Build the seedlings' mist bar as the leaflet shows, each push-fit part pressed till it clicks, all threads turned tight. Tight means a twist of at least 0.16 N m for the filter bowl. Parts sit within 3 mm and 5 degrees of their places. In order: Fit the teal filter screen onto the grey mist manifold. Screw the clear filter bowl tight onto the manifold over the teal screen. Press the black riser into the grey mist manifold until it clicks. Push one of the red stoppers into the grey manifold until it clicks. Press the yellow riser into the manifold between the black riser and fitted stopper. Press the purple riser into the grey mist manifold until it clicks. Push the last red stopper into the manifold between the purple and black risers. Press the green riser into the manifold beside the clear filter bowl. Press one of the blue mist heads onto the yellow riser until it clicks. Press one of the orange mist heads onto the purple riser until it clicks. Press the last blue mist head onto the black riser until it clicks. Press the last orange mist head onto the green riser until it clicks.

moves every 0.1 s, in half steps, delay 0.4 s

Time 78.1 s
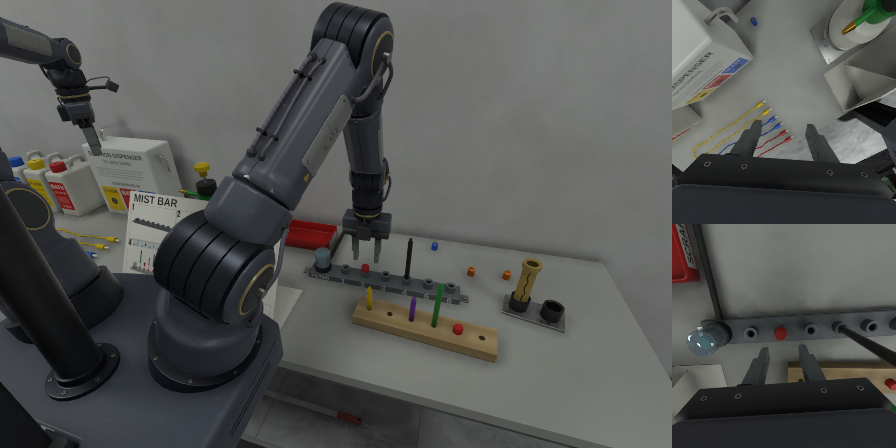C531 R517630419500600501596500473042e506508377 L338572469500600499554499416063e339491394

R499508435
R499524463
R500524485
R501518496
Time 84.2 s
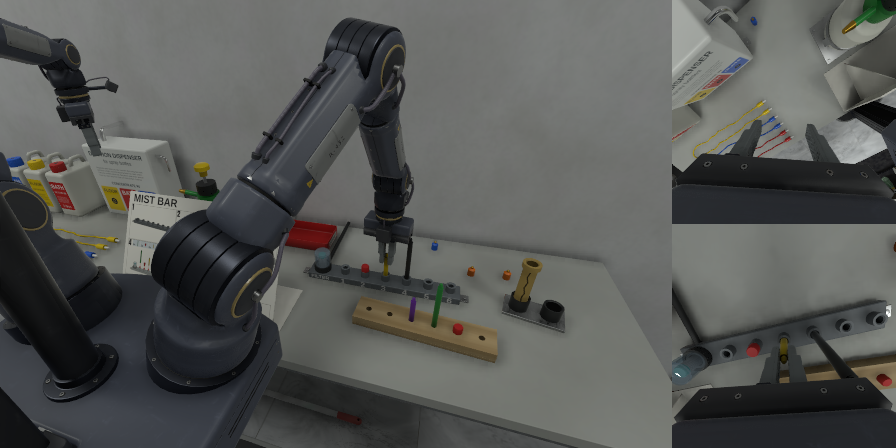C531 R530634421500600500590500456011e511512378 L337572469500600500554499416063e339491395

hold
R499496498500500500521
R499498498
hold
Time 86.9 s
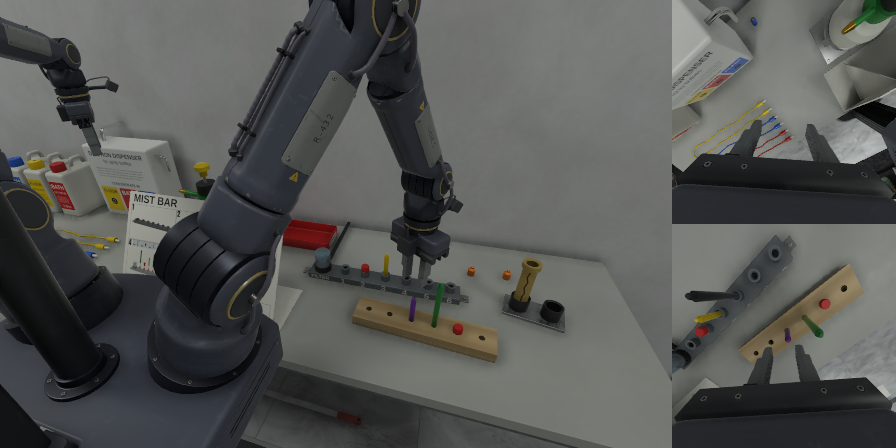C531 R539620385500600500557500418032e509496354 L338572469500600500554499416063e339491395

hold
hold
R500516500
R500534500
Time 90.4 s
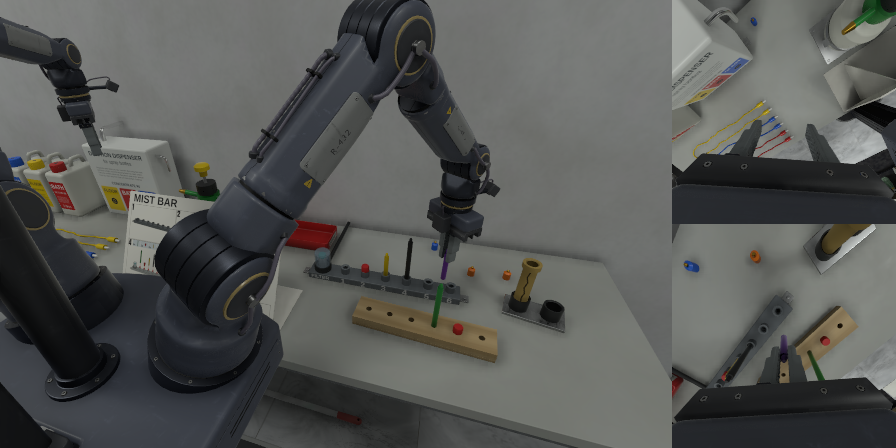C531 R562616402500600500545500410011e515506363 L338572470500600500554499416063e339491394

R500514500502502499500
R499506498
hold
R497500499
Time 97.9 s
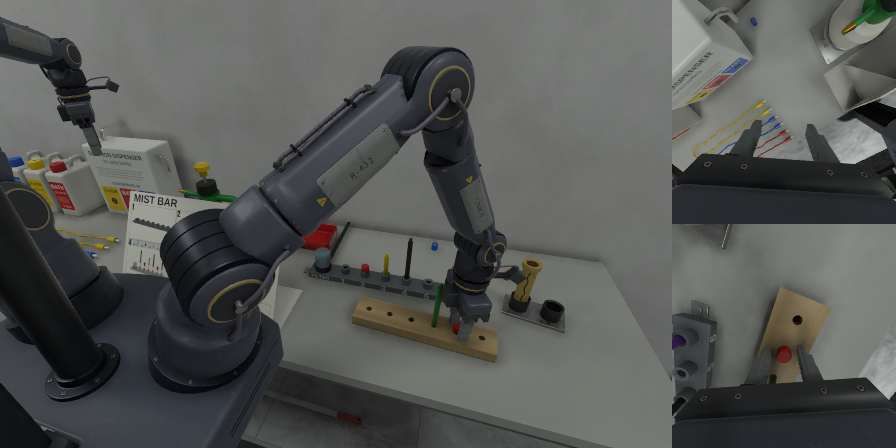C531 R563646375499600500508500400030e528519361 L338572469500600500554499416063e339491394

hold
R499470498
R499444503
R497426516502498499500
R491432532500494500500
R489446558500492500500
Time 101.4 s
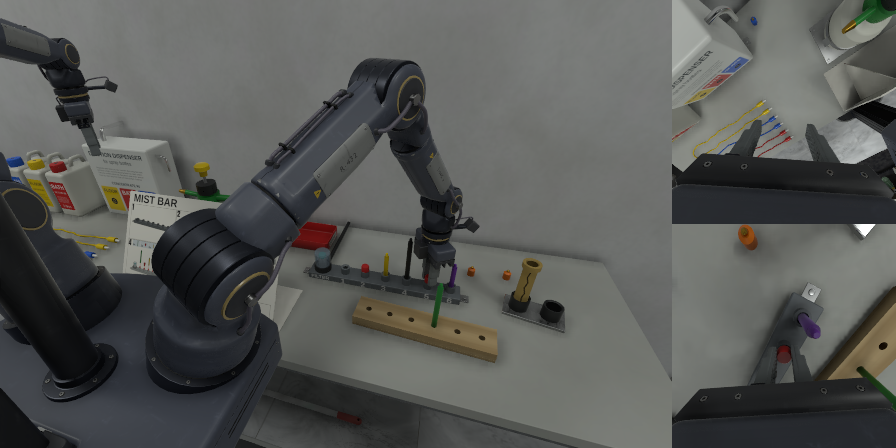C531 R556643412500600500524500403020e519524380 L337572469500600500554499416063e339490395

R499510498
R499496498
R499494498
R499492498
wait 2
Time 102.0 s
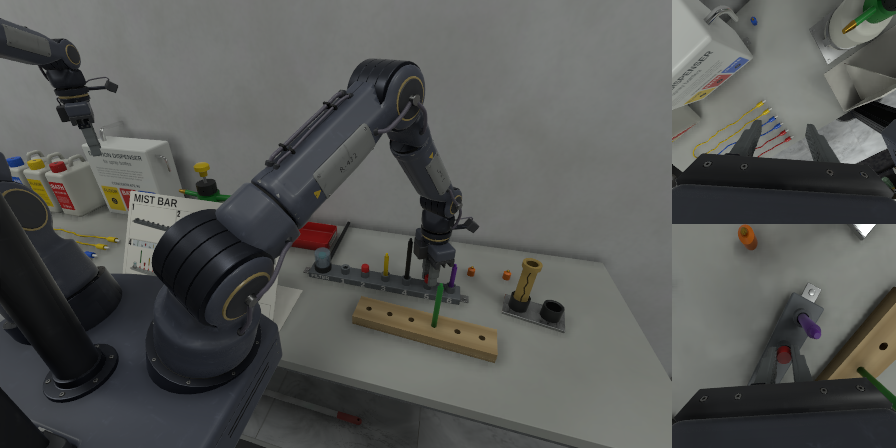C531 R556644412501600500524500403020e519524380 L338572469500600500554499416063e339491395

R499496498500500500522
R499498498
hold
hold
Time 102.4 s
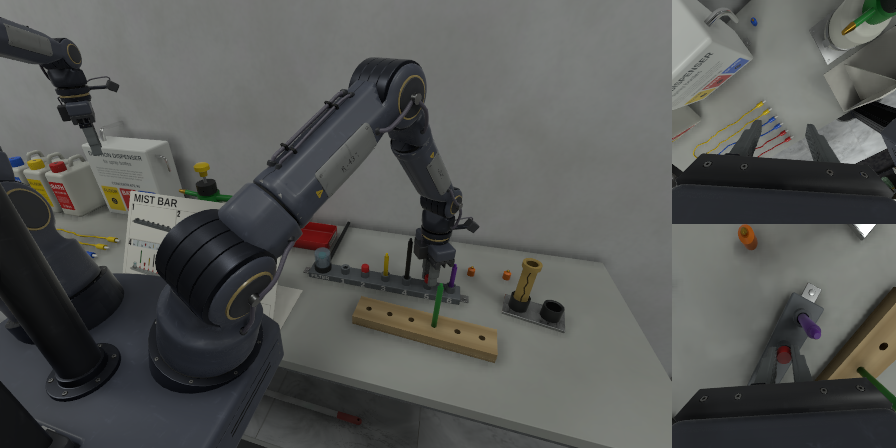C531 R556644412501600500525500403020e519523380 L338572470500600500554499416063e339491394

hold
hold
hold
hold
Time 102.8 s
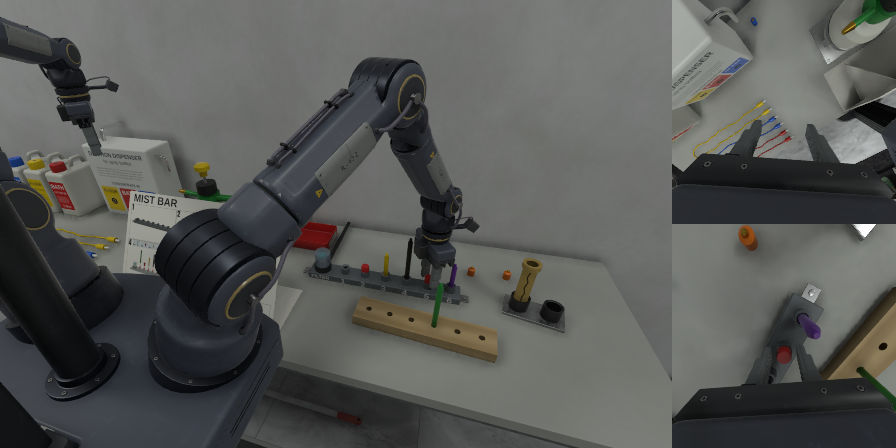C531 R556643412501600500525500403041e519523380 L338572469500600500554499416063e339491394

R499482498
R499462496
R498434488500494500500
R497416476500486500491
R493410456500476500500
R489414438500470500500e486432427
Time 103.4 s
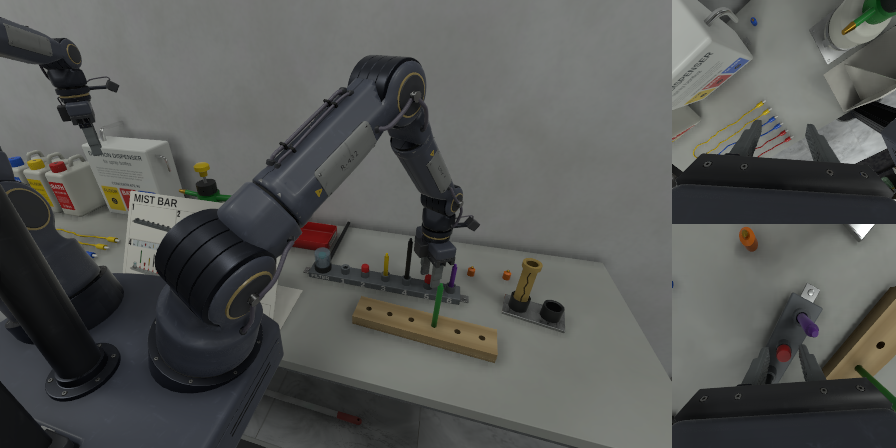C531 R556641412501600500525500403042e519523379 L338572470500600499554499416063e339491394

R490418428500466500500
R489422424498464501500
R486428416499464503500
R486440416499466503500
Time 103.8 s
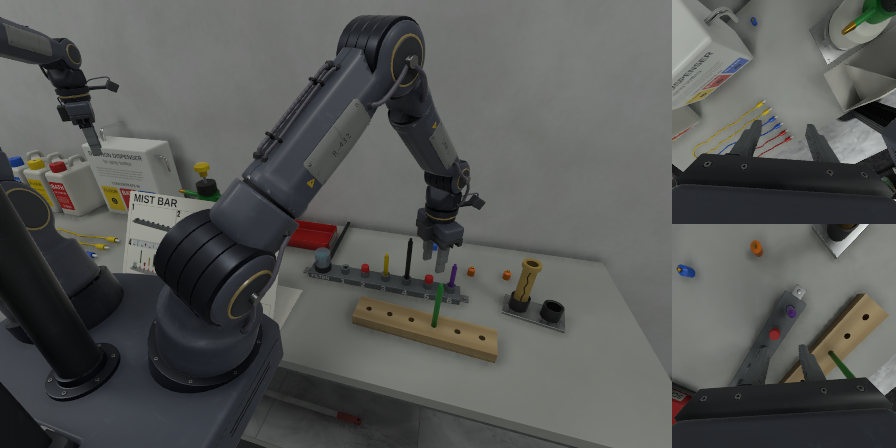C531 R555624406501600500537500407035e515511371 L338572470500600499554499416063e339491394

R489470424500470500500
R490502440500478500500
R494522466498488501500
R498524488
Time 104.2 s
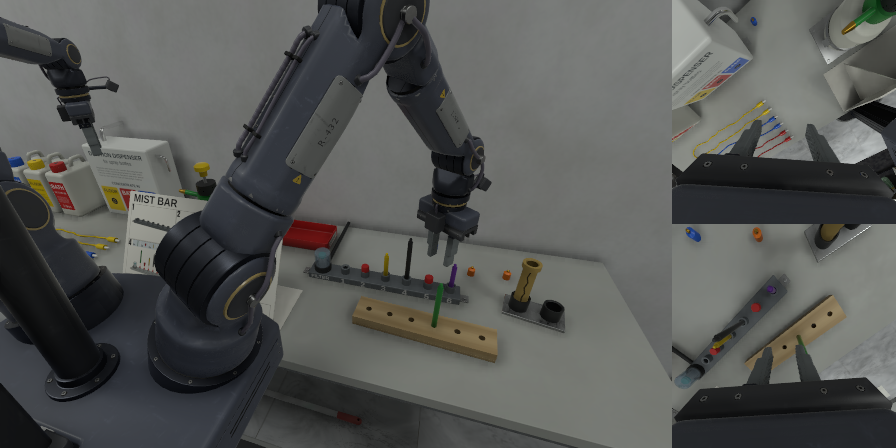C531 R553609390500600501559500419033e510497354 L338572469500600499554499416063e339491394

R499518496
R499508496
R499502496
hold
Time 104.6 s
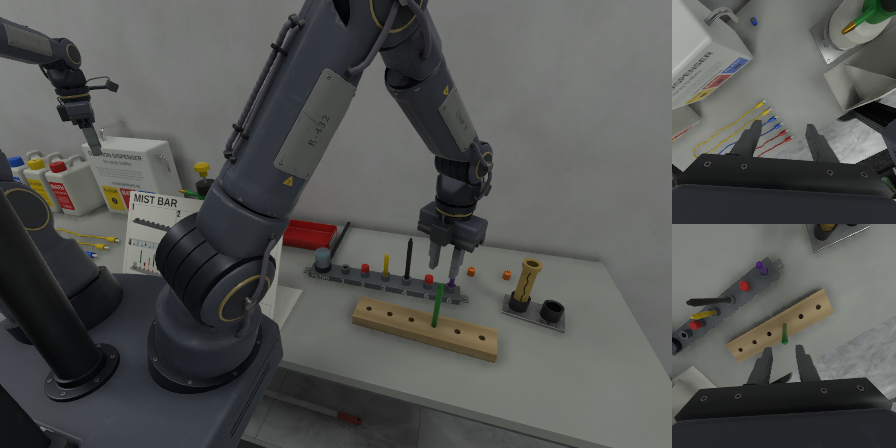C531 R551609379500600500570500428033e508494345 L338572469500600499554499416063e339491395

hold
R502516499
R501534497
R501556497
R499564498
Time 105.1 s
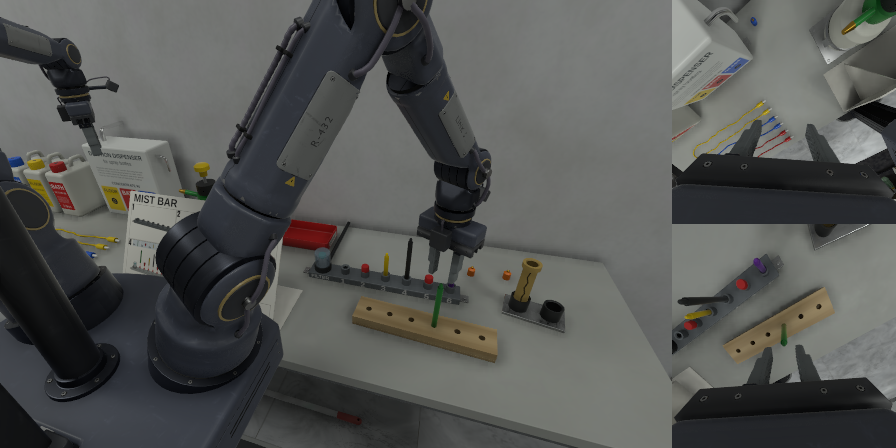C531 R551611379500600500570500428033e509495346 L338572469500600500554499416063e339491395

R497554499
R499532498
R499514498
hold
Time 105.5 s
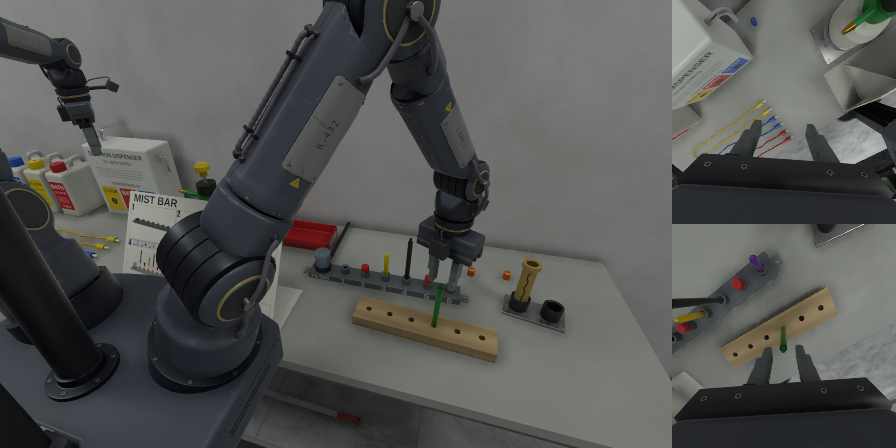C531 R551618379500600500570500428033e513498349 L338572470500600500554499416063e339491395

hold
R499498498500500500468
hold
hold
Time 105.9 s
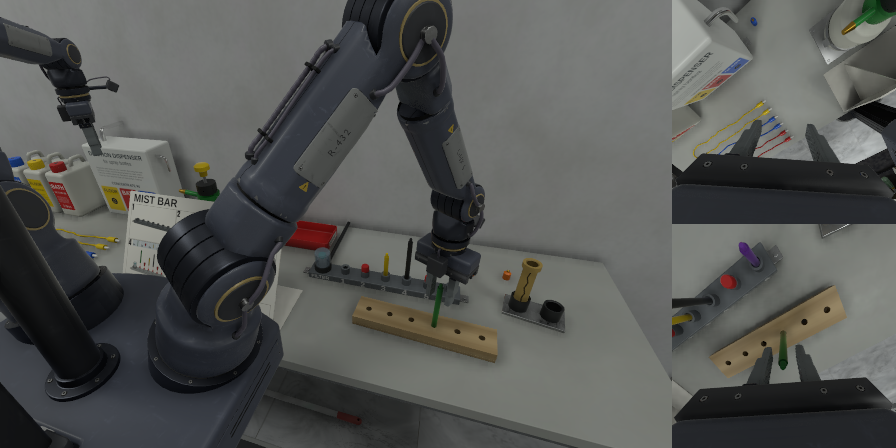C531 R551626379500600500570500428033e517502353 L338572470500600500554499416063e339491394

hold
hold
hold
hold
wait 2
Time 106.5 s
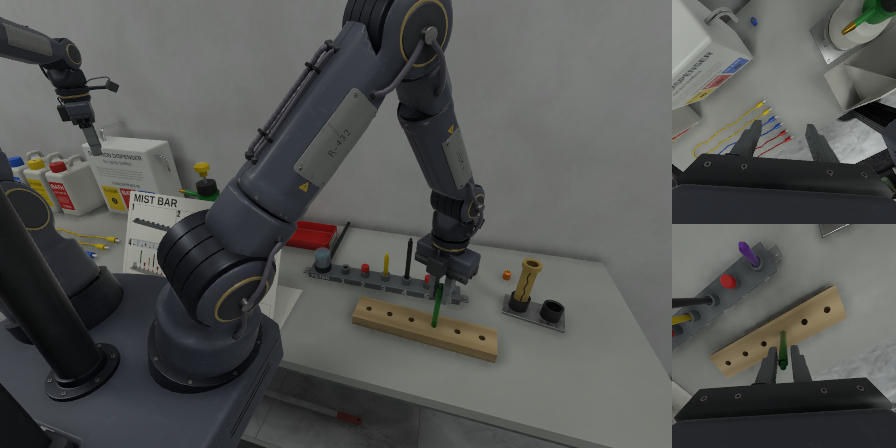C531 R551626379500600500570500428012e517502353 L338572470500600500554499416063e339491394

hold
R500472500
R497444503
R483426514502500499500
R467430529
R447452552
R432474570
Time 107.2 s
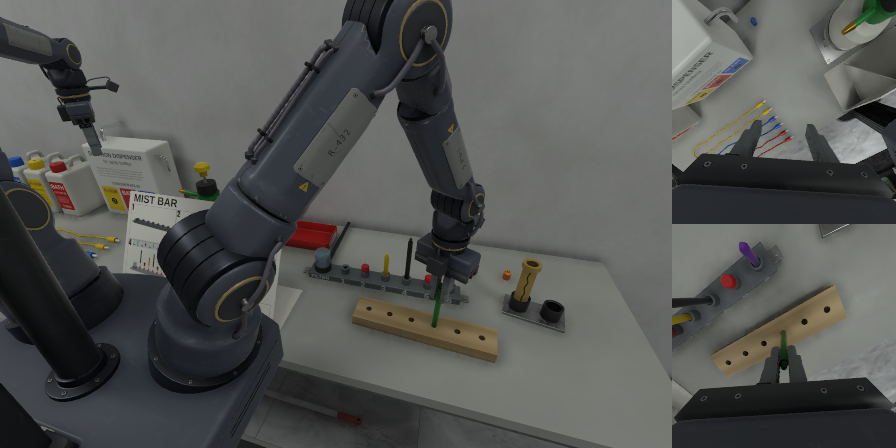C531 R551624379500600500570500428011e516501352 L338572470500600499554499416063e339491394

R424486578
R424488578
R423488576
R423488576
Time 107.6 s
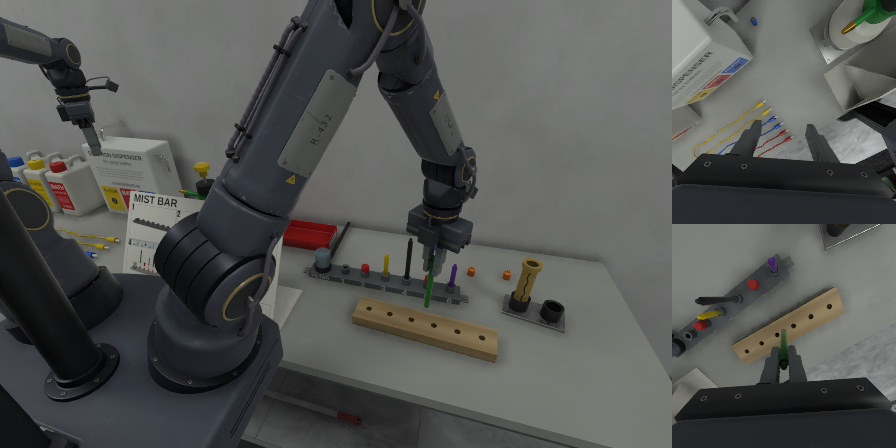C531 R545611386500600501570500428011e508494349 L338572469500600500554499416063e339491394

R424490578
R424490578
R425490576
R425492576
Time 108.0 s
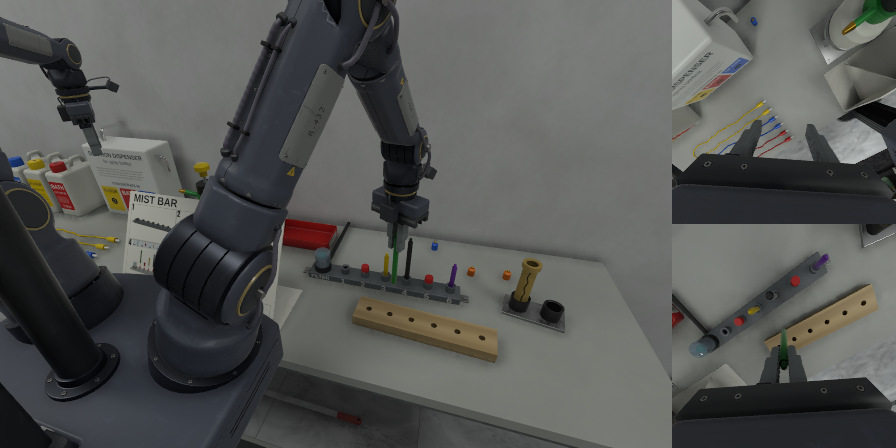C531 R529608402500600500570500428011e502493355 L338572470500600500554499416063e339491394

R439512561
R459532542
R479538521
R494528506
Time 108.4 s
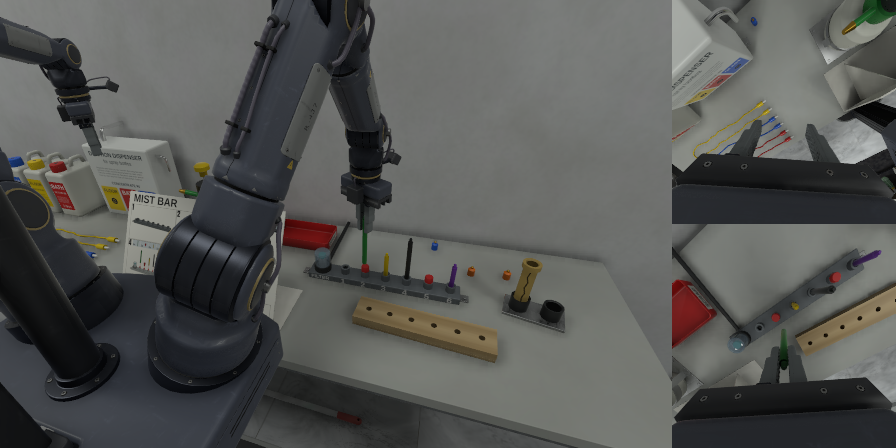C531 R513606419500600500570500428011e496493364 L338572470500600500554499416063e339491394

R499518498
R499510498
hold
hold
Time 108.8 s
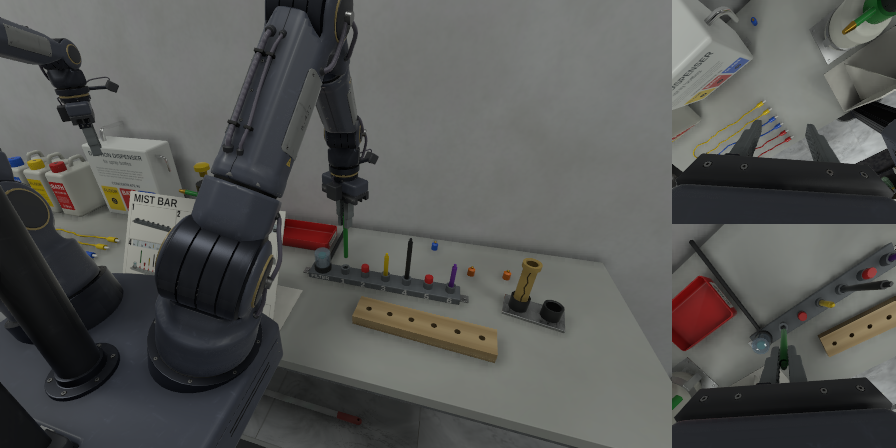C531 R504611429500600500570500428011e493497374 L338572470500600499554499416063e339491394

R501498497
hold
hold
hold
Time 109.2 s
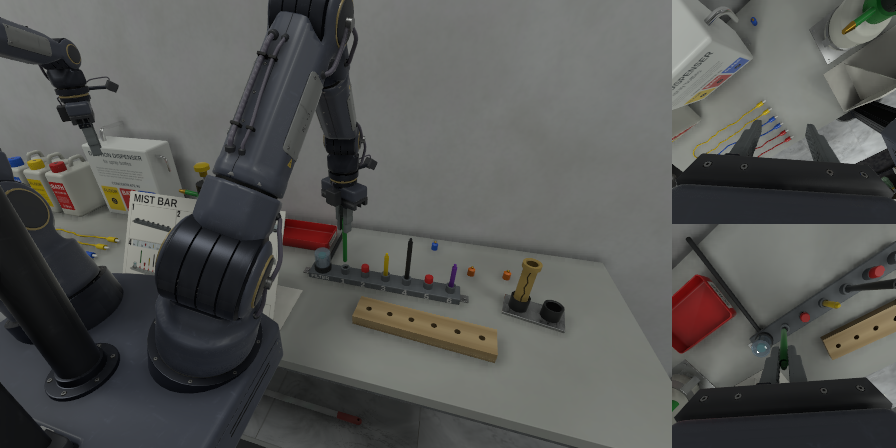C531 R503614429500600500570500428011e493499376 L338572470500600500554499416063e339491394

R501508496
R503518495
R503524495
R501522497
R499522496
R499524496
R499524498
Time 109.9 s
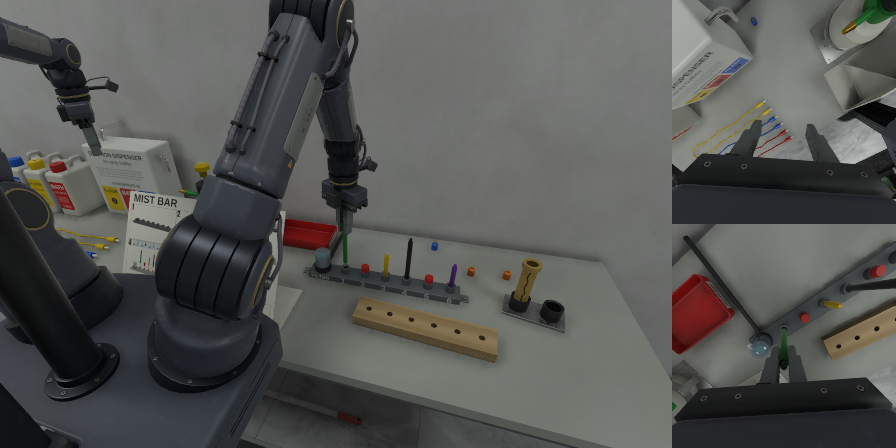C531 R503615429500600500570500428011e494499377 L338572470500600500554499416063e339491394

R501524497
R501524497
R501528497
R501530497
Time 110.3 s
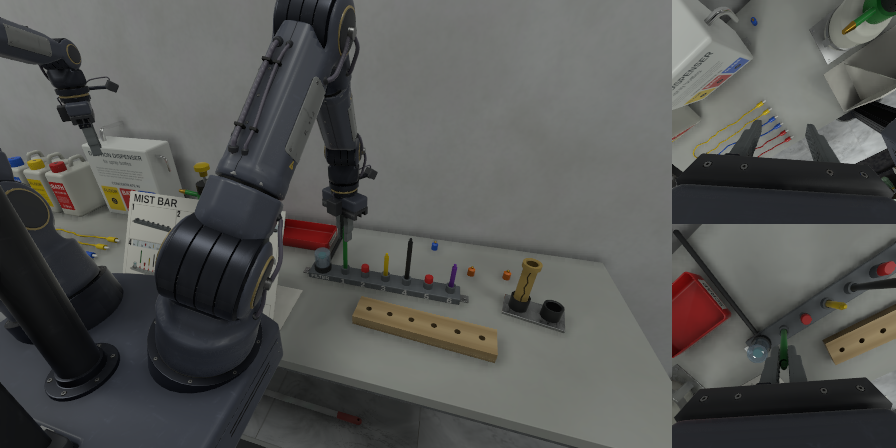C531 R504620429500600500570500428011e494502379 L338572470500600499554499416063e339491394

hold
hold
hold
R501510496
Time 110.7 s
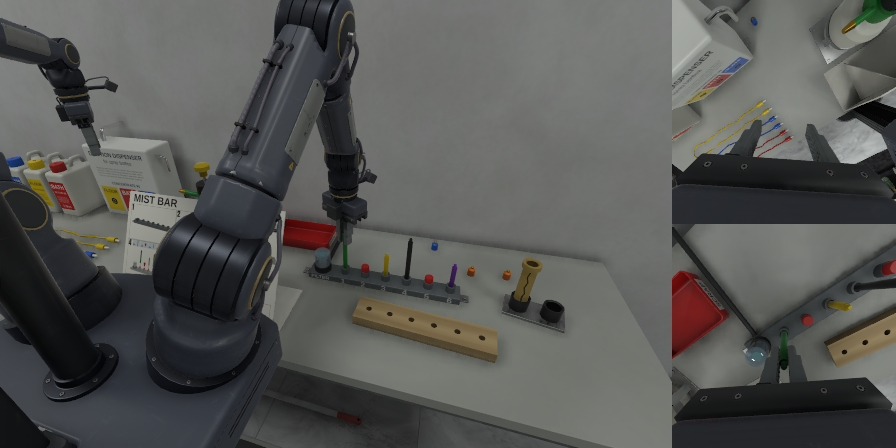C531 R503623429501600500570500428011e494503381 L337572469500600500554499416063e339490395

R501496496
R499494496
R499492496
hold
hold
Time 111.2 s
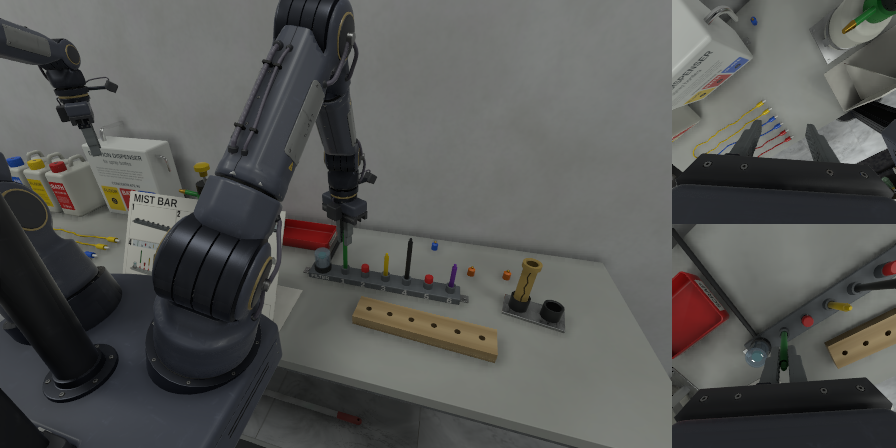C531 R504623429501600501570500428011e494503381 L337572469500600500554499416063e339491395

R499496498500498500521
R501498497
R501498497500500500500
hold
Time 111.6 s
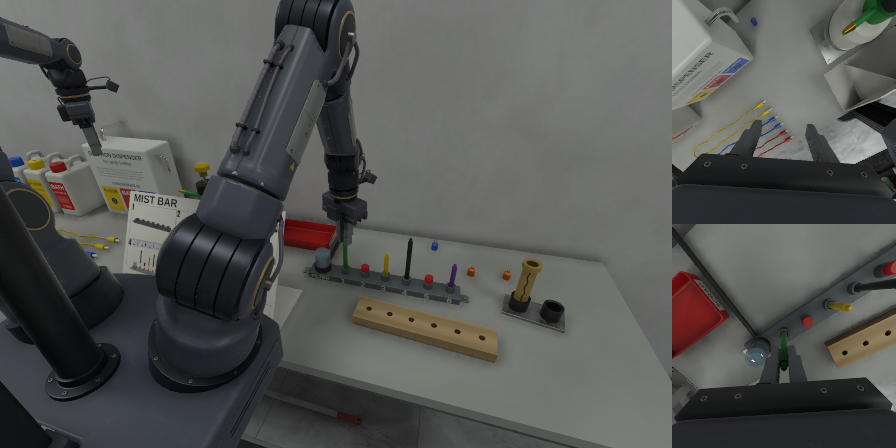C531 R504623429501600501570500428011e494503381 L338572470500600499554499416063e339491394

R499500498
hold
hold
hold
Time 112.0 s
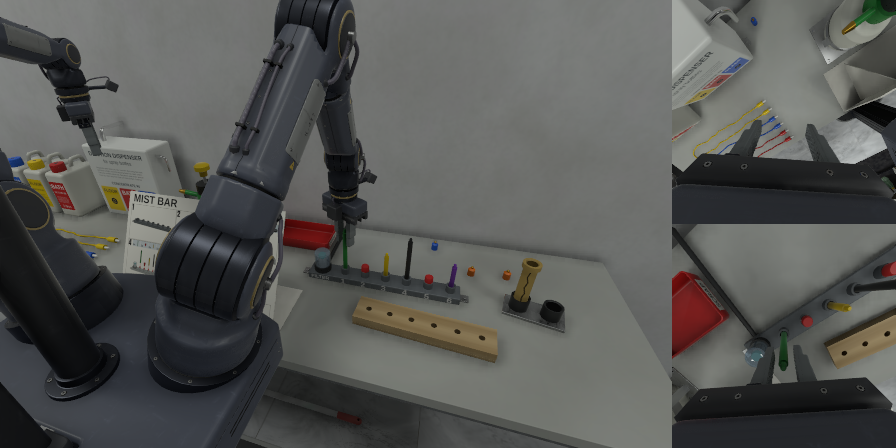C531 R504623429501600501570500429032e494503381 L338572469500600500554499416063e339491394

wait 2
R501470497 L506498506502494499476
R503440497 L514500517505484496500
R510422493 L519500528506476494500
R524424482 L523498533508470491500
R545434471 L527498540508466491500
R567446460 L530500541510464491500
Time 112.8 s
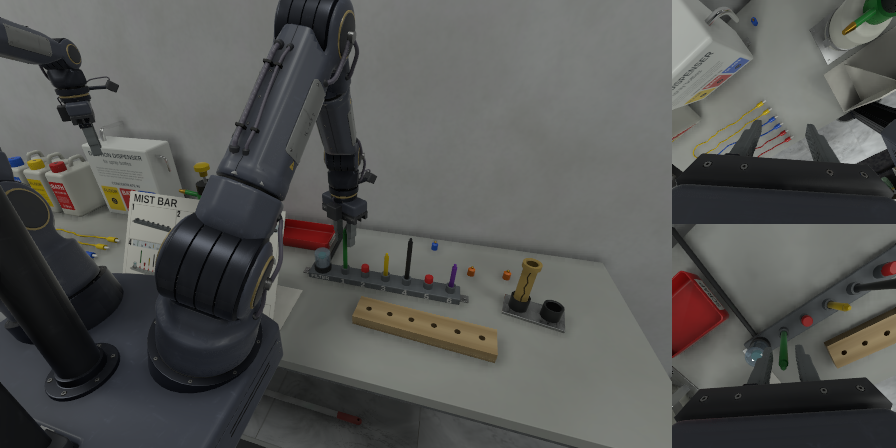C531 R504622429501600501570500428032e494502380 L338572470500600500555500416063e339491395

R578456455 L528500544510464493500
R579458452499500503500 L528498542510464493500
R577460453 L526498542513466494500
R579460452 L526500542513464494500
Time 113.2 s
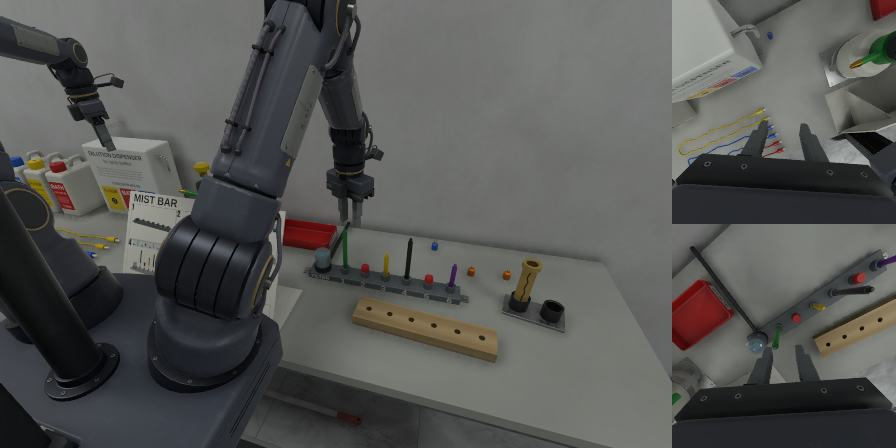C531 R509606426501600501570500429032e494495368 L343572477505600505571500430039e340492398

R579460452 L524498543513464494500
R576462453 L524498543511464495500
R567466460 L524500543511466496500
R558470465 L524500543514464498500e514508519
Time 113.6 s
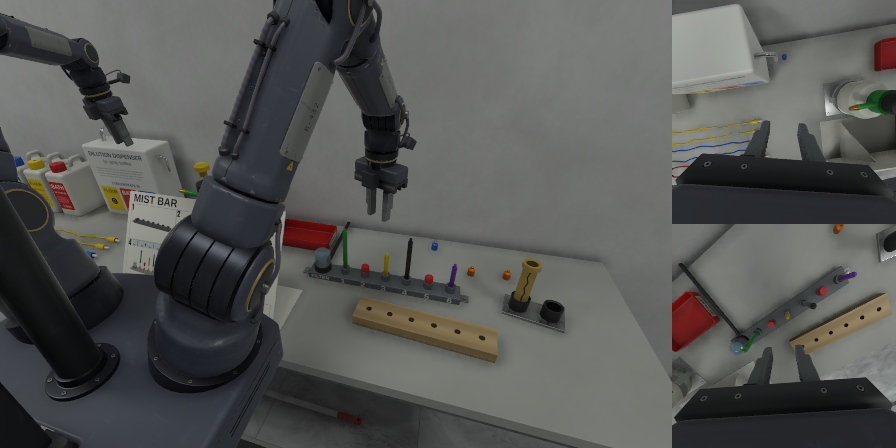C531 R525597416500600501570501429032e499492358 L348572487508599514587500450039e342494402

R544478472 L524498543514464498500
R529484480 L522498543514464498500
R514492491 L522498543513464500500
L522498543513464500500
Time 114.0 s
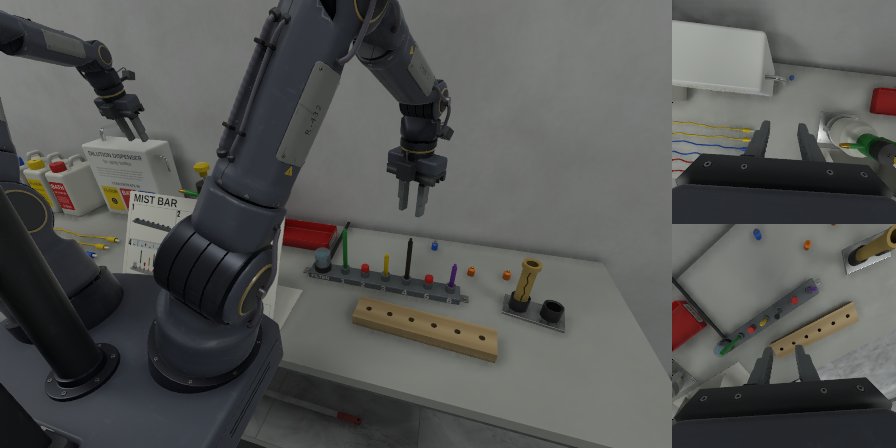C531 R539590408500600501570501429032e502491351 L353573495507597523596500472039e346495406

L521498542513464500500
L519498542513464502500
R499498498 L519498540514464504500
L521498540514464504500
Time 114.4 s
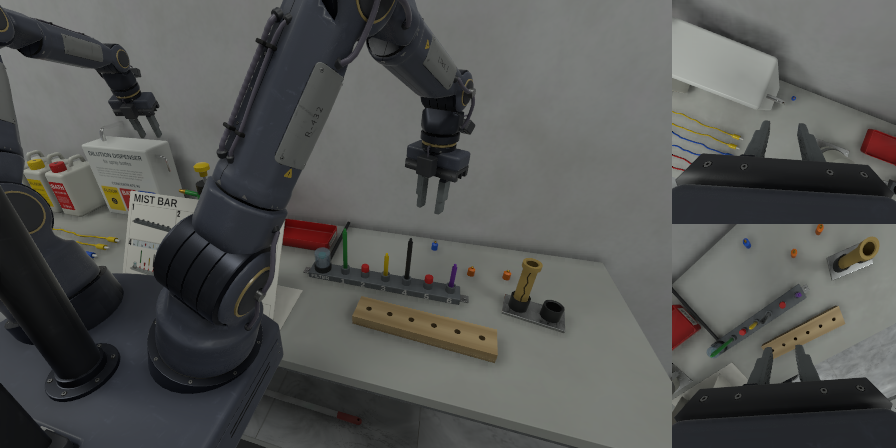C531 R548586403500600501570501429032e503491350 L359573506499594534600500501039e351497410

L521500540512464505500
L519506540512466505500
L518528536512468505500
L515556527508474504500
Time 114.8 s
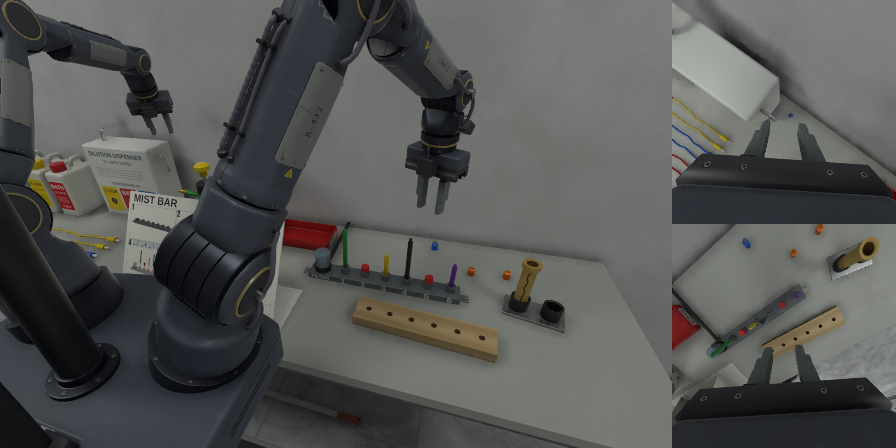C531 R548586403500600501570501429032e503491350 L363573514490591540597500524039e360499416

L507584515505484503500
L502604506
L497610499
L497610499
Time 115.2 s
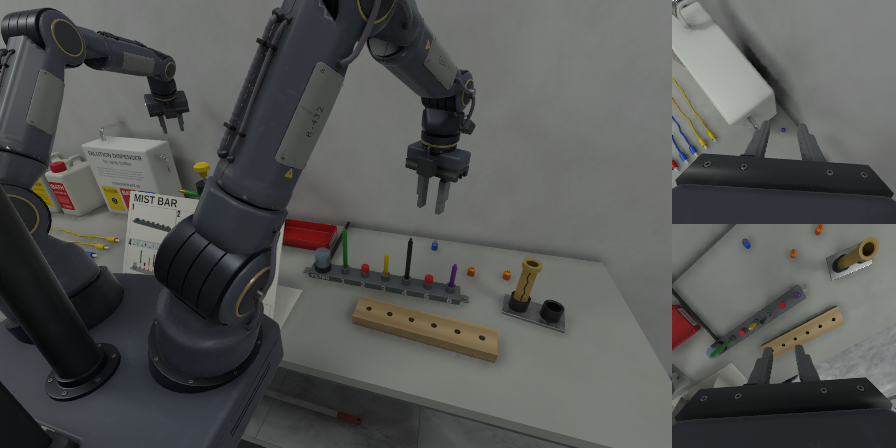C531 R548586403500600501570501429032e503491350 L367575524474586544586500550039e371505422

L497612499
L499612496
L499612496
L499604498
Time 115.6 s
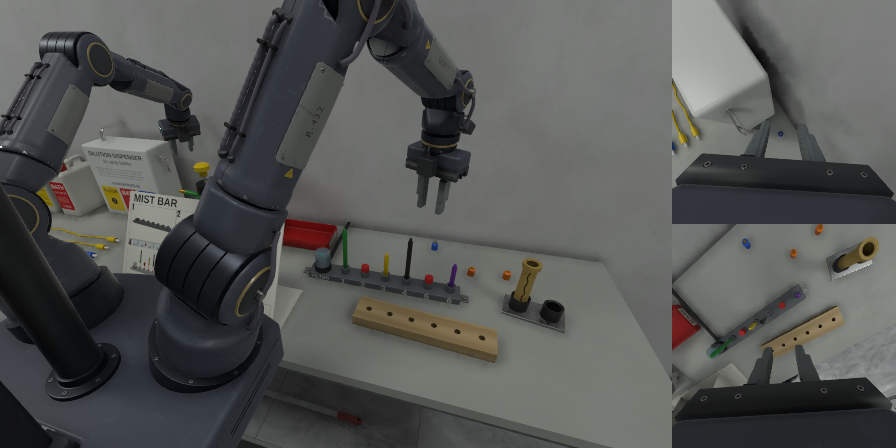C531 R548586403500600501570501429032e503491350 L369595526470585544583500556039e377514429

L497594499
L499578498
L499556498
L499534498
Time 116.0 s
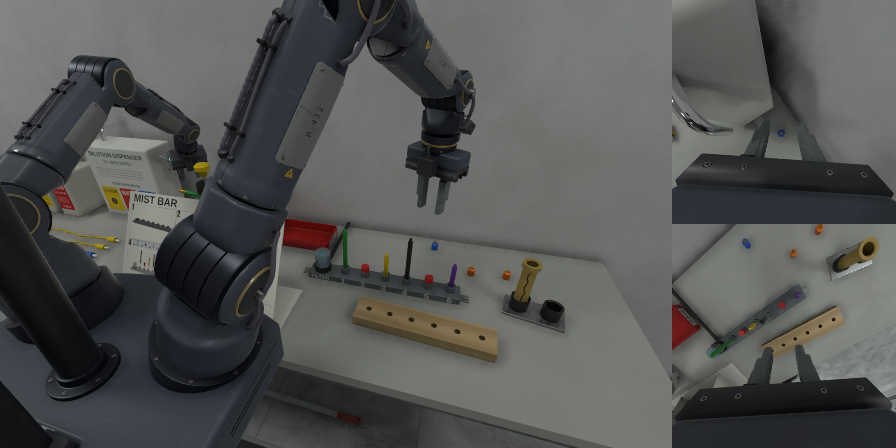C531 R548586403500600501570501429032e503491350 L369616526470585543583500556039e381525435

L499516498
L499508498
hold
hold
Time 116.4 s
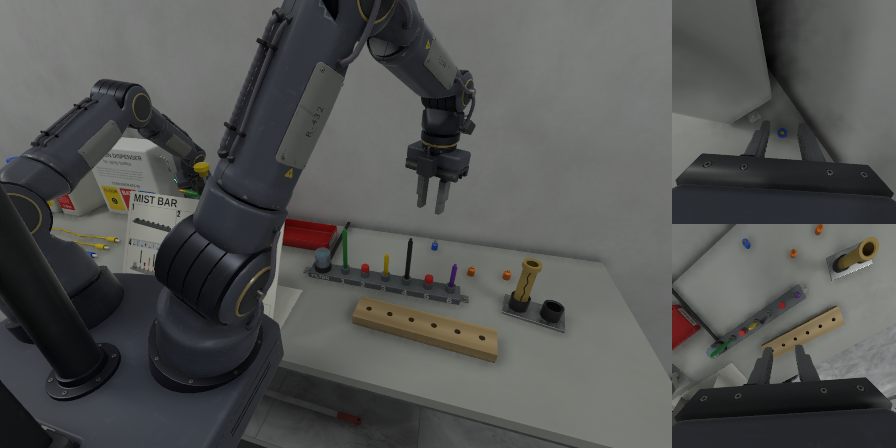C531 R548586403500600501570501429032e503491350 L368637526470585543583500556039e384537440

hold
hold
L499514496
L500532494
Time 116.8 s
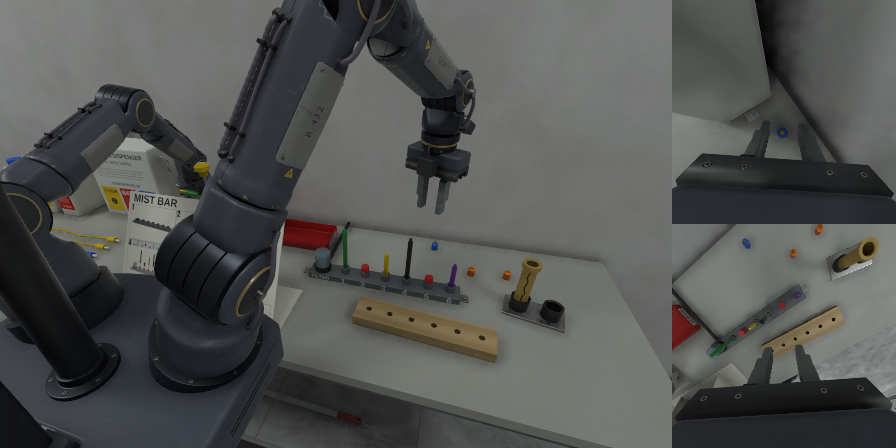C531 R548586403500600501570501429032e503491350 L368639526470585544583500556039e384539440

L498546494
L499548498
L497538499
L499522498
L499508498
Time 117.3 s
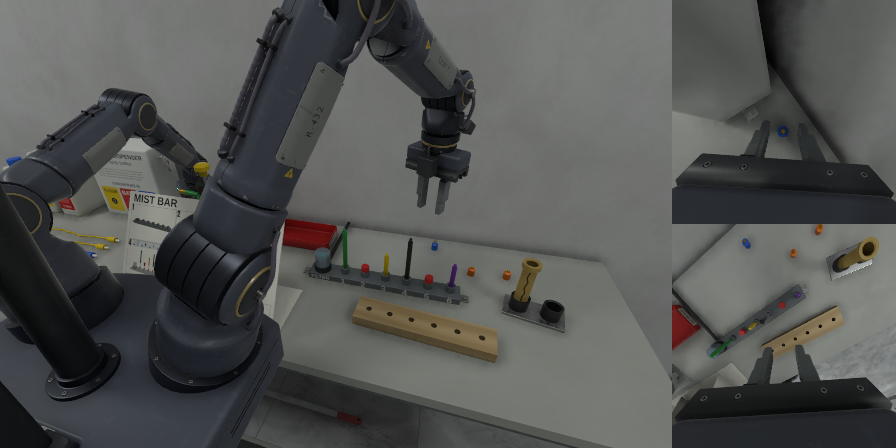C531 R548586403500600501570501429032e503491350 L369644525470585544583500556039e384541441

hold
hold
L499498498500500500461
hold
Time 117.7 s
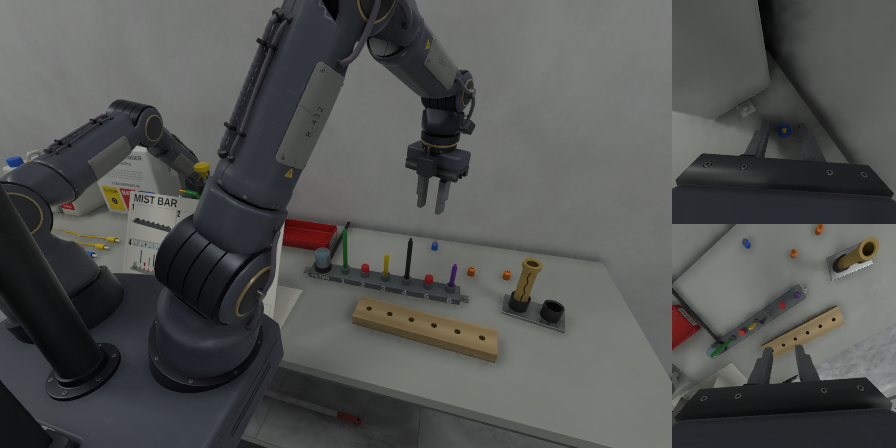C531 R548586403500600501570501429032e503491350 L369651526470585544583500556039e385547442

hold
hold
hold
hold
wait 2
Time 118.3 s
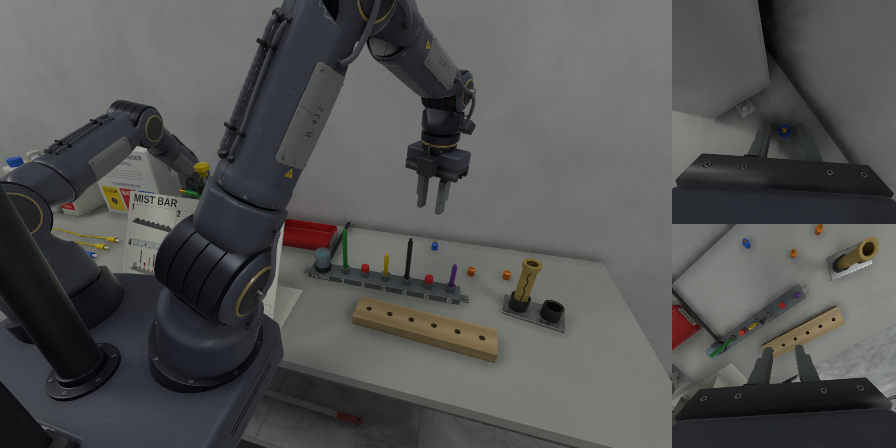C531 R548586403500600501570501429032e503491350 L368651525470585544583500556033e385547442

L499482498
L499460498
L501432497502502499500
L503412495500504500500
L509398489500508500500
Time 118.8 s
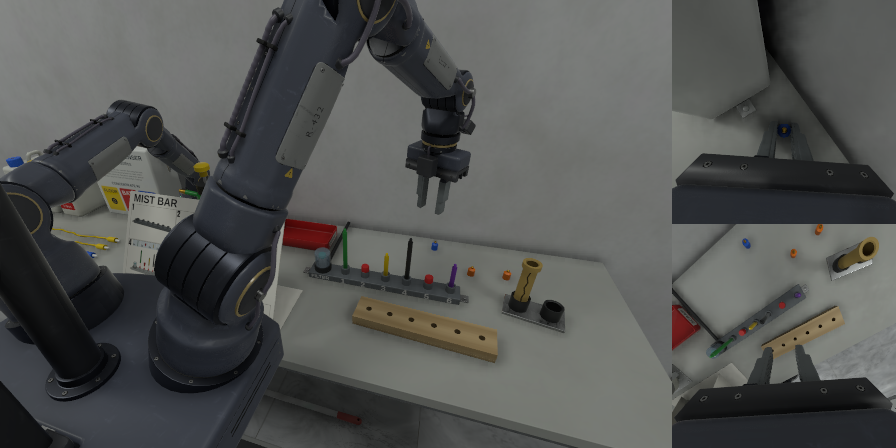C531 R548586403500600501570501429032e503491350 L368651525470585544583500556017e385547442

L517396480500510500500
L522394476500510500500e484414461
L523396474498510501500e481422460
L523398472498512501500
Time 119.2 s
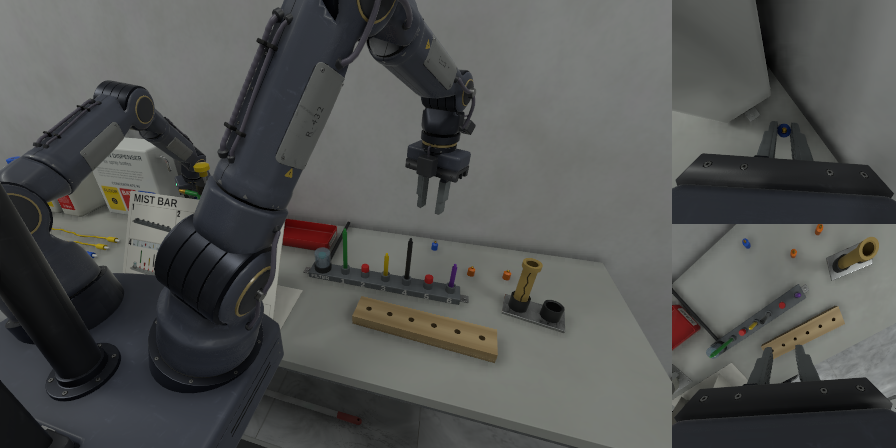C531 R548586403500600501570501429032e503491350 L369635525471585545584500554017e385537439

L526396471500512500500
L526398471500512500500
L528400470500512500500
L539414458499512498500
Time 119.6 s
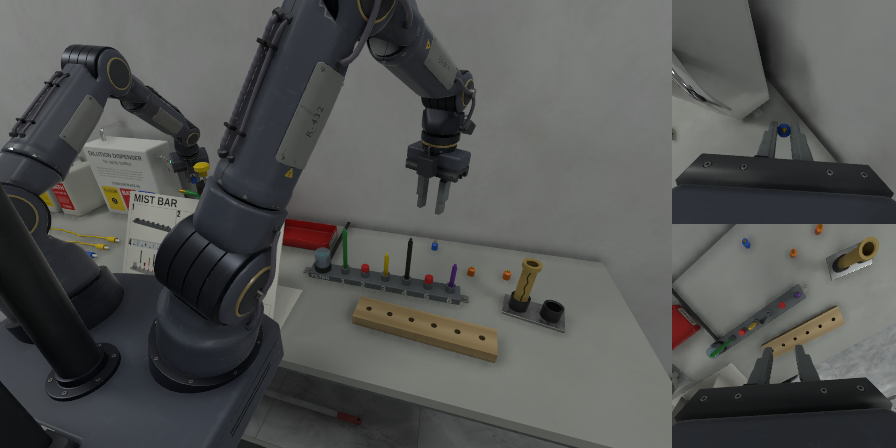C531 R548586403500600501570501429032e503491350 L374614520475585547588500547017e382519431

L552438446499512498500
L557468440500512500500
L552492444501510502500
L539506456500506500500
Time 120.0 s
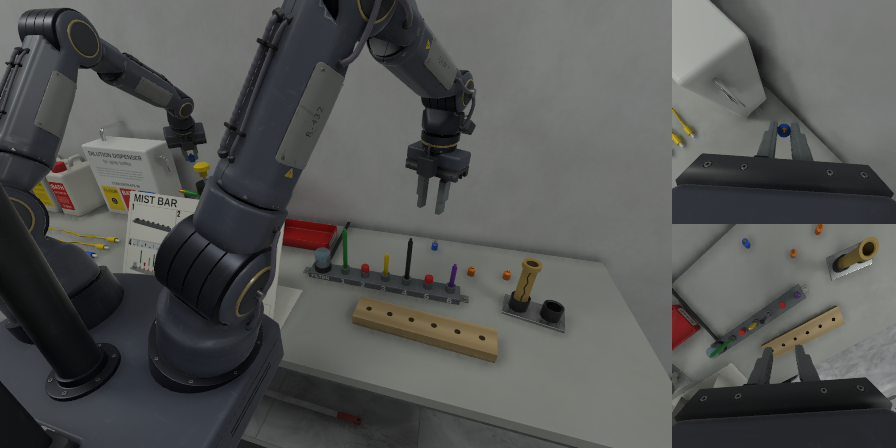C531 R548586403500600501570501429032e503491350 L379595515479585549592500540017e378504420

L525506471500504500500
L512504484
hold
hold
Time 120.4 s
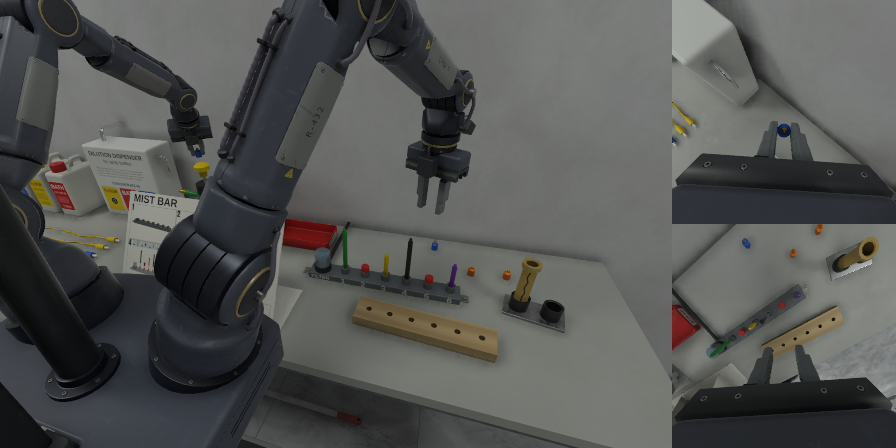C531 R548586403500600501570501429032e503491350 L392587502483584551595500531017e380496410

hold
hold
hold
L498498501
hold
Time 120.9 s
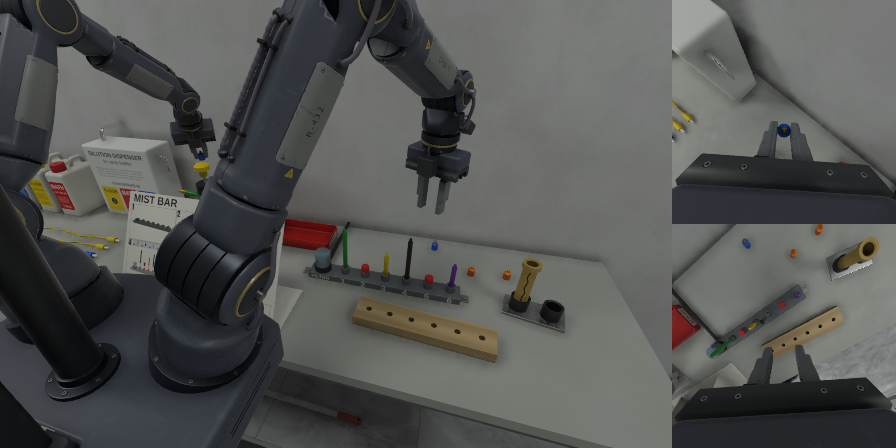C531 R548586403500600501570501429032e503491350 L394588500484585551595500530017e381495408

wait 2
B500498500
B500490500
B500479500
B500467500
B501457500
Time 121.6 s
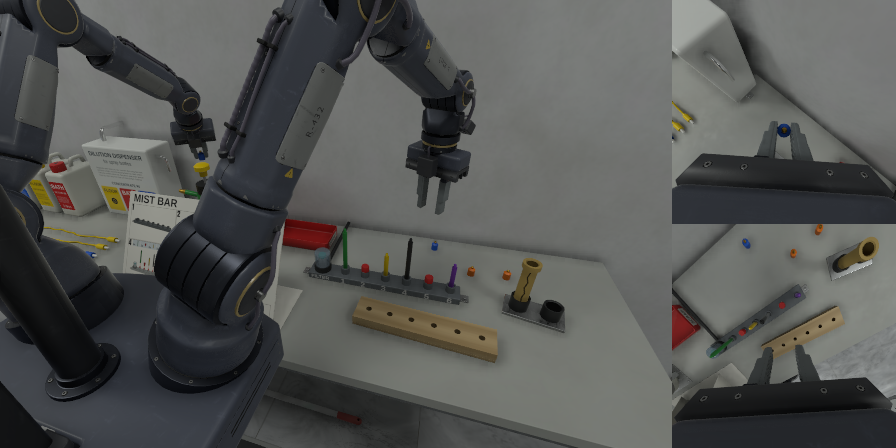C531 R548586403500600501570501429032e503491350 L394588500484585551595500530017e381495408

B501448500
R501500497 B501442500
B500436500
L499498496 B501433500
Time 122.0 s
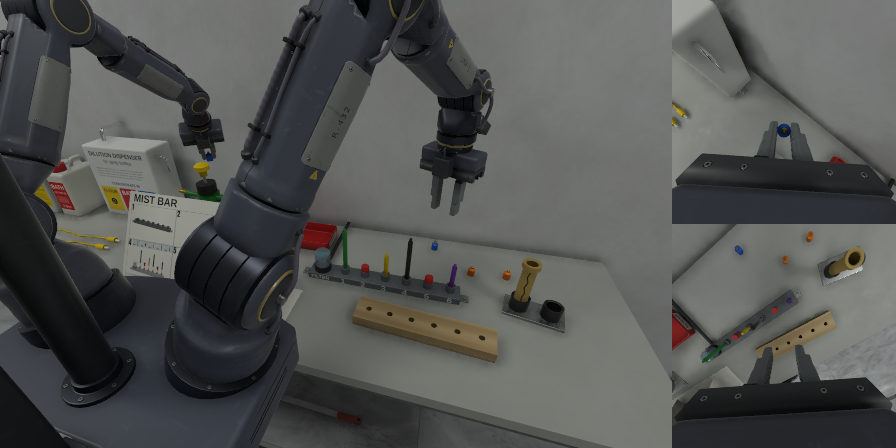C531 R555586401500600500570500429032e510491347 L401588498484585551595500530017e389495406

L497498497 B501431500
B501431500
B500434500
B501438500
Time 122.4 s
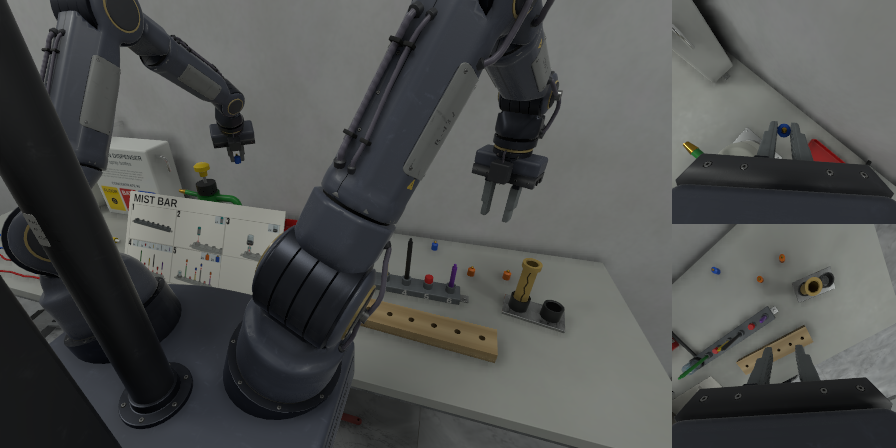C531 R578586394500600501570500428032e533491340 L425588491484585551595500530017e412495399

B501445500
B501453500
B500462500
B500472499
